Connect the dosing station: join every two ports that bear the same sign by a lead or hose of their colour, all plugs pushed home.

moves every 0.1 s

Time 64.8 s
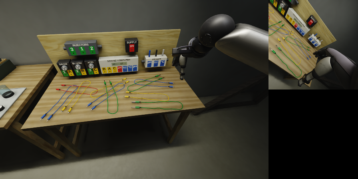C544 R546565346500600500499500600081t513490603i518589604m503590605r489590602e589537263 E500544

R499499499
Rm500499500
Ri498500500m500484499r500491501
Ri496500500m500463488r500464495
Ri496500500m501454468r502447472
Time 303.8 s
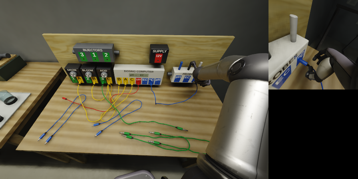C548 R602624374496587549600507497013t513522590i514557592m505538557r492536550e566538295 E488548

R498480434511501499500m500499504r500499504e494455462
R498483435511501500500m500499504r500499503e511463455
R497487445510501501500r500499502
R497492465507501501500
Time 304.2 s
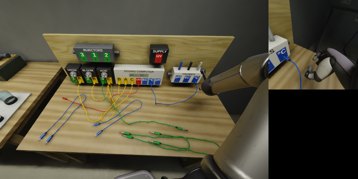C548 R603618354497580560600506497013t514522591i514558592m505537562r492534555e568525282 E488548

R497496483
hold
hold
hold
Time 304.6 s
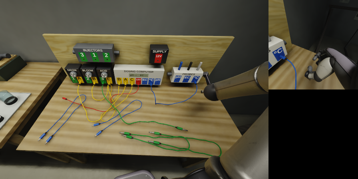C548 R602617349497578562600507496013t514522591i514558592m505537562r492534555e570524277 E488548

hold
R484500507503495495500
R467502515506490490500
R447503524510484484500
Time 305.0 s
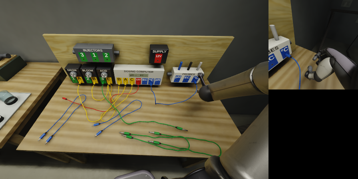C548 R596618352498576565600500503013t514522591i514558592m505537562r492534555e571525278 E488548

R434503528513480482500
R425502527515475482500
R421501523517471484500
R420500516517467489500
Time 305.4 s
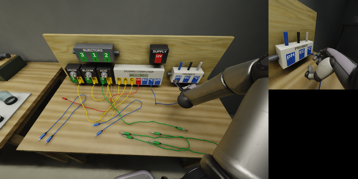C548 R572618361492565575593477529013t514522591i514558592m505537562r492534555e568531288 E488548

R419498509516464493500
R421497500514462498500
R423496493511461500500
R426496485507460503500
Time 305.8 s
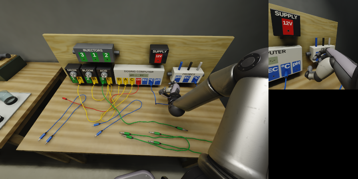C548 R544617362461554575572467561013t514522591i514558592m505537562r492534555e565535293 E488548

R427496479503459504500
R429497473498459504500
R430499469495459503500
R431502465492459500500
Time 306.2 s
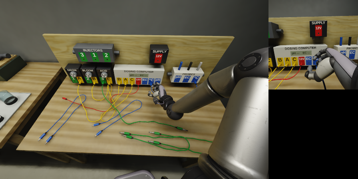C548 R519616352429552548538471588013t514522591i514558592m505537562r492534555e565535293 E488548

R432504462490460498500
R433508460488461494500
R433511459488462490500
R434515458490462486500
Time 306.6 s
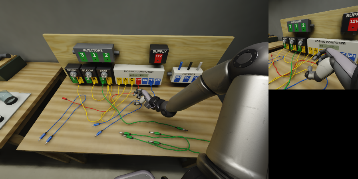C548 R495619337420560505493482598013t514522591i514558592m505537562r492534555e561533294 E488548

R434518458492463483500e460495510
R435521458495464481500e452497511
R435524458498465479500e445499510
R438526460501467480500e442504510
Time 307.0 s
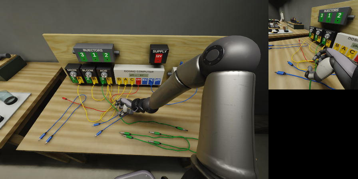C548 R474627322440575472451494587013t514522591i514558592m505537562r492534555e546532297 E488548

R444529463503471482500e442509508
R457532470503479488500e447514508
R471533478502488493500
R485523487
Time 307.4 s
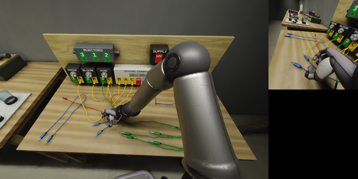C548 R461638312459583462431500573013t514522591i514558592m505537562r492534555e528536300 E488548

R493512494
hold
hold
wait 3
R501500500
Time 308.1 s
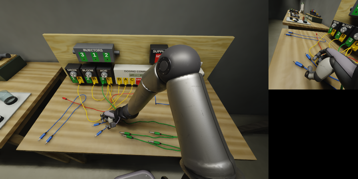C548 R460640311459583462431500573013t514522591i514558592m505537562r492534555e524538301 E488548

hold
hold
hold
hold
R491506492
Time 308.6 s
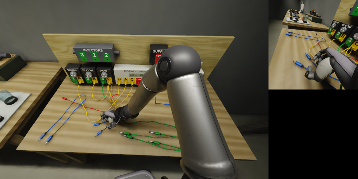C548 R461640311459583462431500573013t514522591i514558592m505537562r492534555e524538301 E488548

R483513486500499500500
R478518482
R479519484500498500500
R485518488
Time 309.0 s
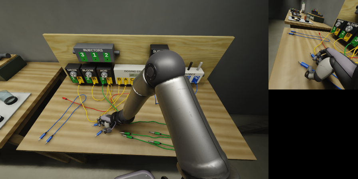C548 R456644307460583461431500572013t514522591i514558592m505537562r492534555e516541301 E488548

R491518492
R495517496
R498514498
R499509499
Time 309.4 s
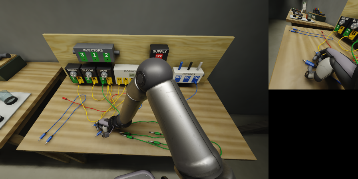C548 R452650305460583461430500571013t514522591i514558592m505537562r492534555e512546302 E488548

hold
R500501499
Rt500504500i500495500
Rt500505500
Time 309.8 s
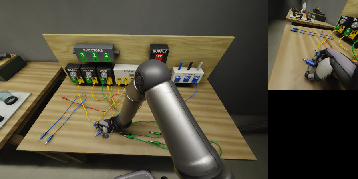C548 R452652305460583461430500571011t514523591i514557592m505537562r492534555e511547302 E488548

Ri501495500
Ri501494500
Ri501495500
Rt500501500i500495500
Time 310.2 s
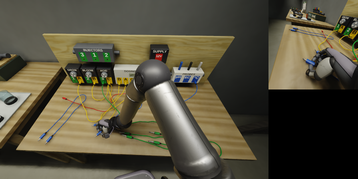C548 R452652305460583461430500571004t514527591i515550592m505537562r492534555e511547302 E488548

Rt500499499i500499499
Rt500502498i500497498m500500499
Rt501506496i501493496m500500497r500500498
Rt501509496i502491495
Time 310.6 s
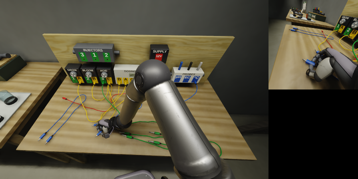C548 R452652305460583461430500571002t514527590i515547591m505537561r492534555e511547302 E488548

Rm500500497r500500498
Rt501509496i502491495m500500497r500500498
Rr500500498
R500498500m500500497r500500498
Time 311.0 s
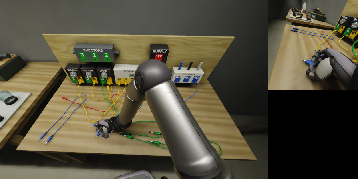C548 R452652305460583461430500571002t515527590i518547591m505537557r492534552e511547302 E488548

R500496500t501510496r500500498
R500494500
R500493499m500500498r500500498
hold
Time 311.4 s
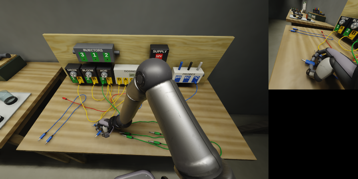C548 R452650305460583461430500571002t514527590i518547592m505537555r492534550e512546302 E488548

hold
Rt502510495m500501499r500501498
R499499500
hold
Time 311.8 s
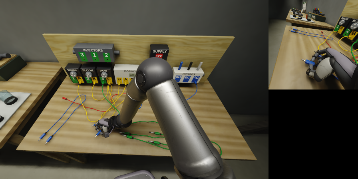C548 R452650305460583461430500571002t515527590i518547592m505538553r492535547e512546301 E488548

hold
R500489499t503515492i501485491r500501500
R500478499499500501500t504522486i502480485
R500466500497500503500t504522485i503480484
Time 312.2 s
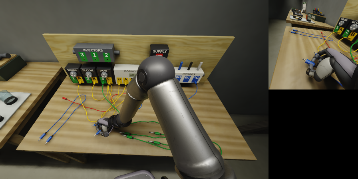C548 R452647305460583461430500571002t515528590i516547592m505538553r492536547e513543301 E488548

R501459500495500505500t503524484i505479483e532478498
R501451501492500508500t503520488i505481487m500500499r500501499
R503444503489502511500t502515492i503485491
R507444509488509514500t502512494i503488493
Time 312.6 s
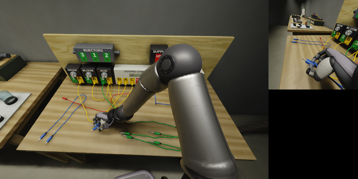C548 R452632305453576455430500572002t515528591i515547593m506538552r492537546e527537301 E488548

R513450517489517514500
R518464523491524513500
R521475527493529512500
R523484530495532510500
